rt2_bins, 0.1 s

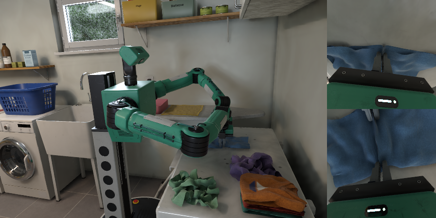R 551 6 16, 1 29 -96, 100 -3 1, 7. L 556 127 16, -1 -26 -97, 100 -3 0, 4. Base. Camera 508 -1176 551, -22 94 -26, 98 21 -6

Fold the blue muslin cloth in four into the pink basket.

0 128 128 128 128 128 128 237 128 128 128 128 128 128 255 128 128 128
